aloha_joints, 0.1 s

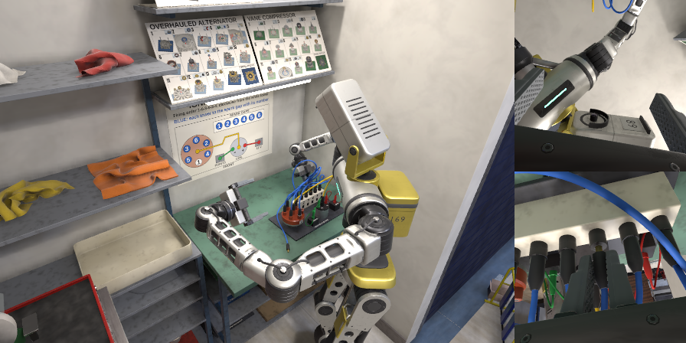R joints 92 109 -119 97 106 -91 -148, 138 -489 112, -37 42 -83, -74 -67 -1, 14. L joints 83 33 -76 77 -15 92 -131, 387 38 413, -69 -71 -13, 41 -53 74, 110. Torso joints 476. Base. Camera 342 911 1043, 4 -86 -52, -100 -5 -1
[1.444, 0.573, -1.332, 1.351, -0.266, 1.600, -2.278, 1.00, 1.597, 1.910, -2.077, 1.700, 1.842, -1.583, -2.579, 0.13, 0.476, 0.000, 0.000, 0.000]

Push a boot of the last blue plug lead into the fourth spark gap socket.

[1.445, 0.572, -1.332, 1.350, -0.266, 1.600, -2.277, 1.00, 1.593, 1.900, -2.098, 1.693, 1.842, -1.555, -2.586, 0.00, 0.476, 0.000, 0.000, 0.000]
